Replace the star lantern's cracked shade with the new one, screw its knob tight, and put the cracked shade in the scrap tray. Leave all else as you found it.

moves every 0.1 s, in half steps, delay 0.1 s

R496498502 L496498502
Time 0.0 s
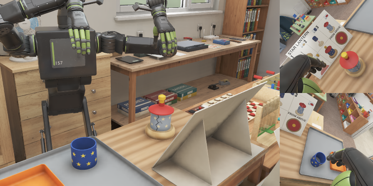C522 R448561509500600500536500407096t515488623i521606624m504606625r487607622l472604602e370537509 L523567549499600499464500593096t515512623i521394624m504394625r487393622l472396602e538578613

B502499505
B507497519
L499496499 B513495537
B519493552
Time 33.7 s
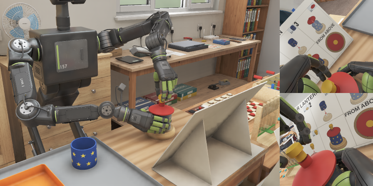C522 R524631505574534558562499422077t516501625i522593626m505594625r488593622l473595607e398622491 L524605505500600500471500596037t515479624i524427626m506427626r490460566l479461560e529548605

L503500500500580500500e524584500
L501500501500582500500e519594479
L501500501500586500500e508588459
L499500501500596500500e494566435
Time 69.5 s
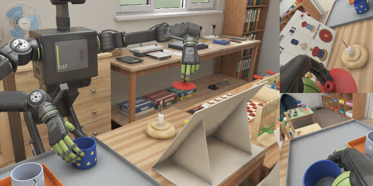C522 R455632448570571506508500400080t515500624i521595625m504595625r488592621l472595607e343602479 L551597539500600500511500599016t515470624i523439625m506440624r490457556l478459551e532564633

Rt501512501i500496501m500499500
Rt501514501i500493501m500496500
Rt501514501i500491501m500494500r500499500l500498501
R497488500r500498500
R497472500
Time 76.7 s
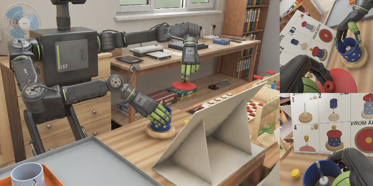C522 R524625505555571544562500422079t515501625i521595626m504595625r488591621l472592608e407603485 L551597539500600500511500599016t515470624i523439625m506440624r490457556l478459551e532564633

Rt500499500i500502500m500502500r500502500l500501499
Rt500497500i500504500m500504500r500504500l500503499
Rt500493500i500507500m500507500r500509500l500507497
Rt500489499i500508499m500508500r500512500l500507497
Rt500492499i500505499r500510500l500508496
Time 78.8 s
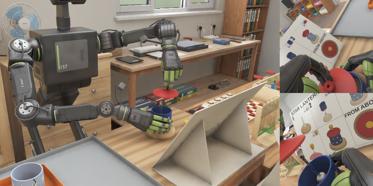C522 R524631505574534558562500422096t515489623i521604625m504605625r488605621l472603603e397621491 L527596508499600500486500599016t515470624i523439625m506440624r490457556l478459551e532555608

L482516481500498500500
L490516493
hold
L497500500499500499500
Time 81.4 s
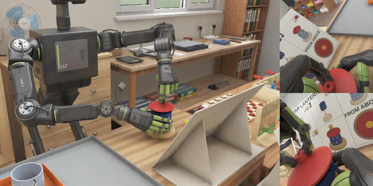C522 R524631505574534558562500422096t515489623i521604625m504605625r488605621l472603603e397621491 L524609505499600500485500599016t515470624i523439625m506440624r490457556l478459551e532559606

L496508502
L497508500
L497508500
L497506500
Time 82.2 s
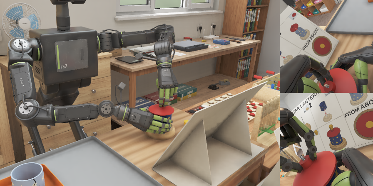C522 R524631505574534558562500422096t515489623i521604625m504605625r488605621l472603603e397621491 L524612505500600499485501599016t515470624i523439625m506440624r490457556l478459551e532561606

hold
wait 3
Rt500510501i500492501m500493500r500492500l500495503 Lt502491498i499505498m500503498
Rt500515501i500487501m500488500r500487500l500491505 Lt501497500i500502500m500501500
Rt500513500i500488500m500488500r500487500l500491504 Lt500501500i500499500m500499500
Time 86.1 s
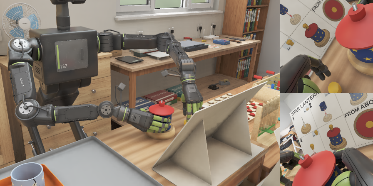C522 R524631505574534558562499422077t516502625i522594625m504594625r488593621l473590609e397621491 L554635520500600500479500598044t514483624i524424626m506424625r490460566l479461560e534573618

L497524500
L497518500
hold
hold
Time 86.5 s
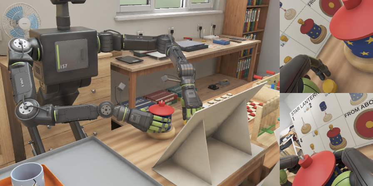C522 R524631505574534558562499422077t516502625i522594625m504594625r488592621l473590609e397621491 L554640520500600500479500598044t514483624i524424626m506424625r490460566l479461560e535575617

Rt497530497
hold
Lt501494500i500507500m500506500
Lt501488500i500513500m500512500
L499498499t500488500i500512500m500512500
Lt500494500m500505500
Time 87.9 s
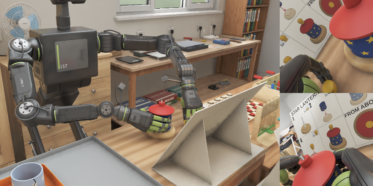C522 R524631505574534558562499421077t516502625i522594625m504594625r488592621l473590609e397621491 L554640520500600500479500598023t515473624i524436626m506434625r490460561l479460555e534575617

hold
Rt496530498l500502499 Lr500499497l500499498
L499494501
L499480501
L497462500500498500500r499499499l500499498
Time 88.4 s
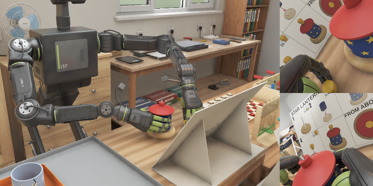C522 R524631505574534558562499421077t516502625i522594626m504594625r488592621l474588609e397621491 L554639520500600500478500598023t515473624i524436626m506434625r490459558l479459552e535575617

L499452499500490500500e499476504
L499450499500480500500e499468501
L497454500500470500500r500499499
L497460500500466500500
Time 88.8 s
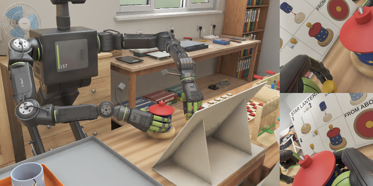C522 R524631505574534558562499421077t516502625i522594625m504594625r488592621l474588609e397622491 L554629520500600500468500595023t515473624i524436626m506434625r490458557l478458551e534569618

L496464499500464500500
L496464499500462500500t501488497i499507498m500505498r500499499
L499462499501462499500t501487497
L499462499503462500500t501486496m500506498
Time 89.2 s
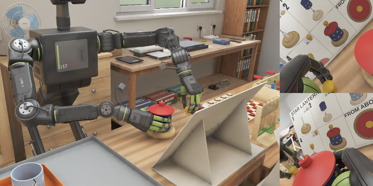C522 R524631505574534558562499421077t516502625i522593625m504594625r488592621l474588609e397622491 L554622520500600500443500582023t515473624i524436626m506435625r490457556l478458551e534565617

L496464499501462501500
L496464499500462500500t501488497m500505498
L497464500500464500500t501487497m500506498
L497464500500464500500e494474473
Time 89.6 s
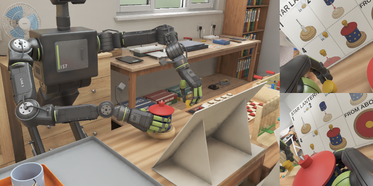C522 R524631505574534558562499421077t516502625i522593625m504594625r488592621l474588609e397622491 L554614520500600500422500563023t515473624i524436626m506434625r490457556l478458551e533561613

L499462499501462499500
L494462497501462499500
L490464496500464500500
L490466496500464500500
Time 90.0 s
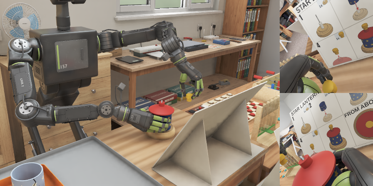C522 R524631505574534558562499422077t516502625i522593626m504594625r488592621l474588609e397622491 L554607520500600500408500538023t515473624i524436626m506434625r490457556l478458551e532556607

L487468494503462500500
L481470491503464500500
L475472489500464500500
L474474487500462500500e481478453
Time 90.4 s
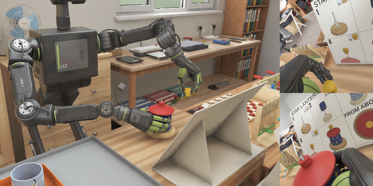C522 R524631505574534558562499422077t516502625i522593626m504594625r488592621l474589609e397622491 L551600518500600500401500511023t515473624i524436626m506434625r490457556l478458551e529552598

L471480487501462499500
L470484486501464499500
L470490486501464501500
L468494485501462501500
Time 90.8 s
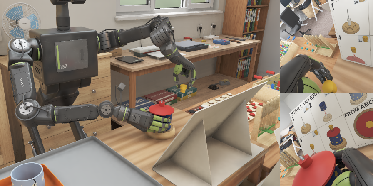C522 R524631505574534558562499422077t516502625i522593625m504594625r488592621l474589609e398622491 L545596516500600500402500483023t515473624i524436626m506434625r490457556l478458551e524549587

L467496483500462500500e469484448
L467498483500464500500e462472450
Rm501492499l498502499 L468496485501464499500e458472451
L468496485500462500500e458480448
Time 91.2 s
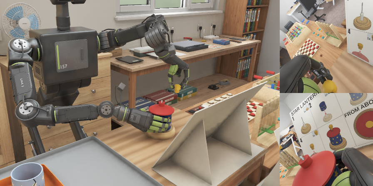C522 R524631505574534558562499422077t516502625i522593625m504594625r488592621l474589609e398622491 L538596512500600500411500455023t515473624i524436626m506434625r490457556l478458551e516545577

L468496485500464500500e459488453
L467498486500464500500e459494453
L467498486500464500500e462504452
L470500486501462501500e466516454
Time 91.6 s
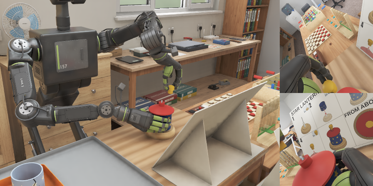C522 R524631505574534558562499422077t516502625i522593625m505594625r488592621l474588610e398622491 L531596509500600500427500432023t515473624i524436626m506434625r490457556l478458551e508543567

L470506486501464501500e468522455
L471510487500464500500e462516458
Rm500492500l500504499 L478514491500466500500e464514462
L487514496500472500500e472514472
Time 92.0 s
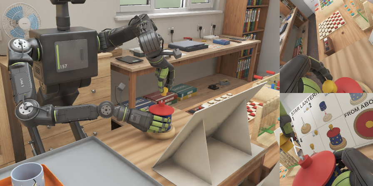C522 R524631505574534558562499422077t516502625i522593625m505594625r488592621l474588610e398621491 L525598506500600500449500414023t515473624i524436626m506434625r490457556l478458551e500546558

L494510500500484500500e485510484
L499504501t502486496i499508497
hold
hold
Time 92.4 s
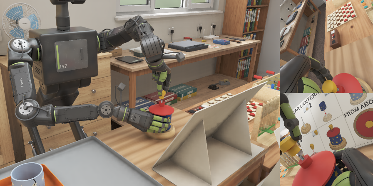C522 R524631505574534558562500422077t516502625i522593625m505594625r488592621l474591609e397621491 L524600505499600500458500409023t515473624i524436625m506434625r490457556l478458551e499547556

Lt502489497i499507498m500505498
Lt501491498i499506499m500504499
L500498503
hold
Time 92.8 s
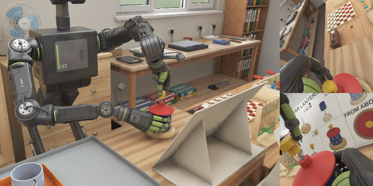C522 R524631505574534558562500422077t516502625i522593625m505594625r488592621l474591609e397621491 L524600505499600500457500410023t516473624i524436626m506434625r490457556l478458551e499547556

hold
hold
L500500503
L500504503
L499508501
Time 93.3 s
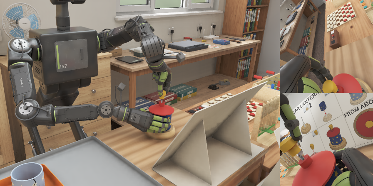C522 R524631505574534558562500422077t516502625i522593625m505594625r488592621l474591609e397621491 L525601505499600500457500410023t516473624i524436626m506434625r490457556l478458551e499547557

L499508501
L499506501
L499506501
L499506501
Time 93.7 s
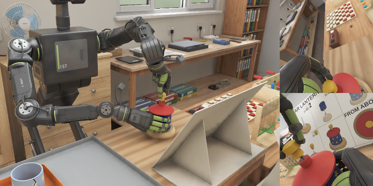C522 R524631505574534558562500422077t516502625i522593625m505594625r488592621l474591609e397621491 L525603505499600500457500410023t516473624i524436626m506434625r490457556l478458551e499548556

L500506503
L500506503
L499508501
hold
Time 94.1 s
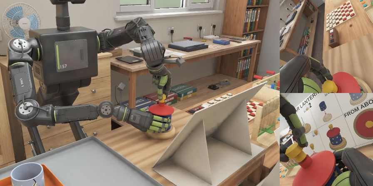C522 R524631505574534558562500422077t516502625i522593625m505594625r488592621l474591609e397621491 L525604505499600500457500410023t515473624i524436626m506435625r490457556l478458551e500549556

R499498501500500500500 L499498501t502487497i499507498m500505498
hold
hold
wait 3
L499498501500526500500
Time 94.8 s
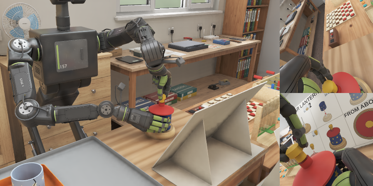C522 R524631505574534558562500422077t515502625i521593625m505594625r488592621l474591609e397621491 L525604505499600500457500410023t516473624i524436626m506435625r490457556l478458551e500549556

R499500501t498530498i499483501m499492500l499501500 L499498501499554499500
R499502501 L499498501499580499500m500506498
L497498503499600501500
L497498503499610501500t501488497m500505499
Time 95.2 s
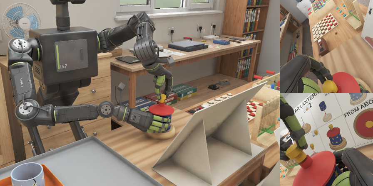C522 R524631505574534558562500422077t515502625i521594626m504594625r488593621l473591608e397621491 L525604505500600500421500438023t516473624i524436626m506435625r490457556l478458551e506540567

R499504501 L499498501500610500500t501486496m500505498
L497498503499610499500
L497498503497610500500t500486496
L497498503499608501500i498508497
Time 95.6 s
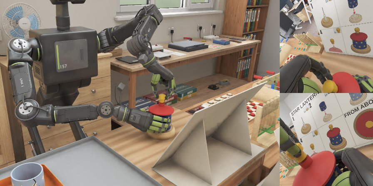C522 R524631505574534558562499422077t515502625i521593626m504594625r488592621l473591608e397621491 L524604505500600500402500518023t517473624i524436626m506435625r490457556l478458551e518537586

L499498501499608501500e547526585
L499498501499600501500
L499498504497592500500
L500498503497586500500
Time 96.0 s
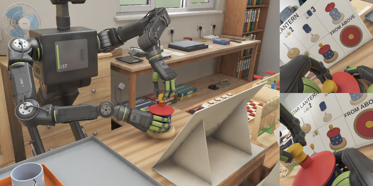C522 R524631505574534558562499422077t515502625i521593626m504594625r488592621l473591608e397621491 L524604506500600501443500582023t517472624i524435625m506434625r490457556l478458551e527544602

L500498503499580501500
L501498501500578500500
L501498501500578500500e521576497
L501498501501582501500t499488497m500507498e517590481
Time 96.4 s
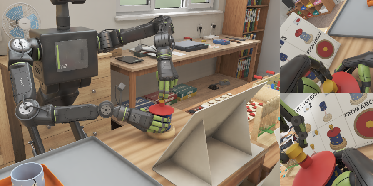C522 R524631505574534558562499422077t515502625i521593626m504594625r488592621l473591608e397621491 L524604506502600500501500600023t517472624i524435625m506434625r490457556l478458551e531556606

L503498503501586501500e508588459
L501498501501596501500e494572435
L501500501500596503500
L499500501502560504500
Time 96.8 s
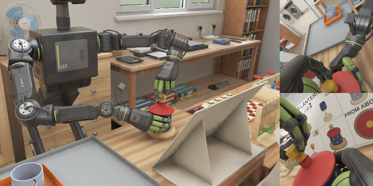C522 R524631505574534558562499422077t516502625i521594626m504594625r488592621l473591608e398622491 L524604506502600499564500577023t517472624i524435625m506434625r490457556l478458551e531570594

L499498501502520504500
L500498503501504501500
hold
hold
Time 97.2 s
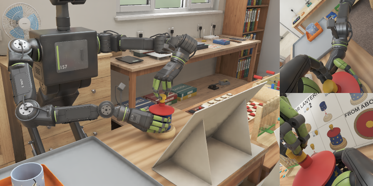C522 R524631505574534558562499422077t516502625i521594626m504594625r488592621l473591608e398622491 L525604506501600499577500564023t517472624i524435625m506434625r490457556l478458551e530571591

hold
L499498501501498501500t499491498i499506498m500505498
L499498501501496501500t500497500i500502500m500501500
L499500501501490501500t500501500i500499500m500499500
L499500501501484501500t500503500i500497500m500497500
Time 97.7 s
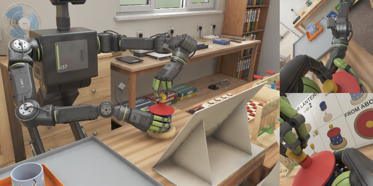C522 R524631505574534558562499422077t516502625i521594626m504594625r488592621l473592608e398622491 L525604506500600499575501566025t517473624i524434626m507433626r490457556l478458551e530571592

L499500501503472500500t500505500i500494500m500494500r500500501
L497498500503458500500t499506500i499493500m500494500r500501502l500501501
R497504500 L497496500500436500500t499503500r500502506l500502505e511480548
L497498500500418500500i500499500m500499500r500501504l500501504
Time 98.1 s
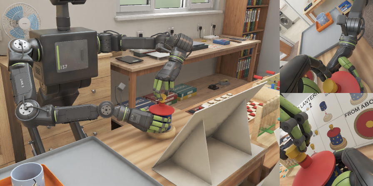C522 R524631505574534558562499422077t516502625i521593626m504594625r488592621l473592608e397622491 L525604506501600500549499587037t516479624i524427626m507427626r490458558l478460552e532569600

L496498502499412501500t499500500r500503504l501501506e505468542
L494500500499414501500r500502504
L494496500500414500500l501501504
L496498499501412501500l500500502e491458489
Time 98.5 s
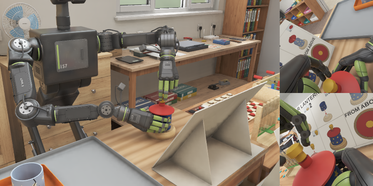C522 R524631505574534558562499422077t516502625i521594626m504594625r488592621l473592608e397621491 L525605506501600500486500599037t515479624i524427626m507427626r490461564l479461559e533562606

L496498499500412500500r500499501l500500501
L497498500500406500500r500499501e484462456
L499498499501398501500r500499501
L499496499503392500500
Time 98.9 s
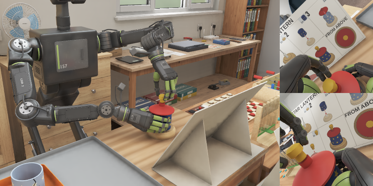C522 R524631505574534558562499422077t515502625i521594626m504594625r488592621l473592608e397621491 L525605506500600500425500566037t515479624i524427626m507427626r490460565l479461559e529554597

L497498500503390500500r500500501e461478409
L496498499501388499500
L496498499503390500500e448490405
L494502500504388501500e433476407
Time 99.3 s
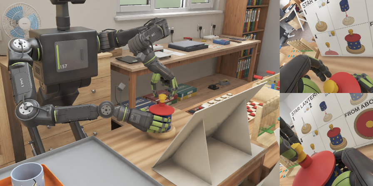C522 R524631505574534558562499422077t516502625i521594626m504594625r488592621l473592608e398621491 L525605506500600500401500489037t515479624i524427626m507427626r490460566l479461559e520550578

L496498502503388500500e425472413
L496496502501394499500
L497496500500404500500e450526433
L497502503501416501500e446520441
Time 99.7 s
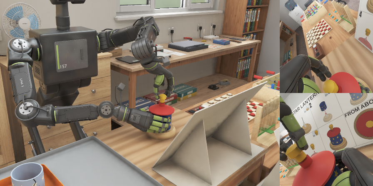C522 R524631505574533558562499422077t516502625i521594626m504594625r488592621l473592608e398622491 L525604506500600500438500421037t515479624i524427626m507427626r490460566l479461559e506550562

L499498501501450501500
L497496500500484500500
hold
hold
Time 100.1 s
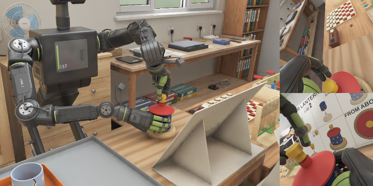C522 R524631505574534558562499422077t516502625i521594626m504594625r488592621l473592608e398622491 L524605506500600500458500409037t515479624i524427626m507427626r490460566l479461559e502551557

L501500501t500494500i500506500m500507500
L501500501500502500500t500490500m500511500
L500500503500504500500t500496500i500507499m500506499
L500500503500506500500t500501500m500502500
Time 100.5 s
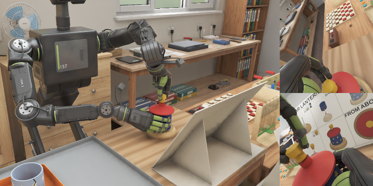C522 R524631505574533558562499422077t516502625i521594626m504594625r488592621l473592608e398622491 L525605506499600500456500410026t515474625i524433626m507434626r490460566l479461559e502551557

L500498503500510500500t501493498i499504499m500503498r500500499l500500499e499490504
L499498501500516500500t501485496i499505499m499506498r500500497l501500497
L499498501500526500500t501483495i499506498m499507497
L499498501499538499500t500487497i499505499m500505498r500500497l501499497
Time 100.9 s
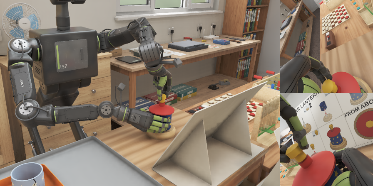C522 R524631505574533558562499422077t516502625i521594626m504594625r488592621l473592608e398622491 L525605506499600501445500416023t516473624i524435625m506435625r490460564l479461557e503548559

L499498501499568499500r500500497
L500496503499596501500r500500497l500500498e534454561
L500498503499608501500t500487497r500500497l500500498
L499498501497610500500t500485496i499506498m500506498r500500497l500500498
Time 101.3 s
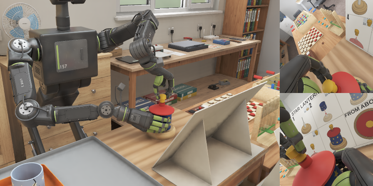C522 R524631505574533558562499422077t516502625i521594626m504594625r488592621l473592608e398622491 L525605506500600500406500466023t515474624i524435625m506435625r490460560l479460554e510539572

R499504499 L499496501497610500500t500483495i499507498m500507498l500499498e547482585
L499498501500608500500t500482495r500499498l500499498
L499498501500608500500m499508497e549512590
L499496501499608501500l500499499
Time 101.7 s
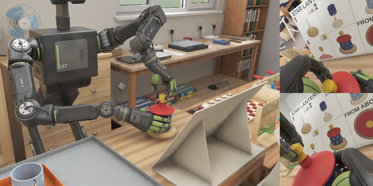C522 R524631505574534558562499422077t516502625i521593626m504594625r488592621l473592608e398621491 L525605506500600501411500546023t516473624i524435625m506435625r490459558l479459552e521538591

L500496503497602500500i499508498r499499499l500499499e540532579
L500498503497594500500
L500498503499586501500
L501496501499580501500t499484495r500498499
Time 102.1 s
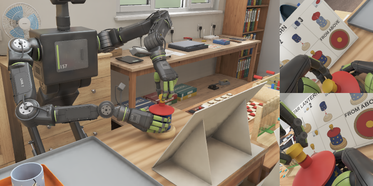C522 R524631505574534558562499422077t516502625i521593626m504594625r488592621l473592608e398622491 L525605506501600501465500594022t516472624i524434625m506434625r490459557l478458551e528546604

L500496500499578501500
L500496500499580501500e521576497
L501496501499582501500e519592479
L503496500500586500500t499486496i499508498m500508497e508590459
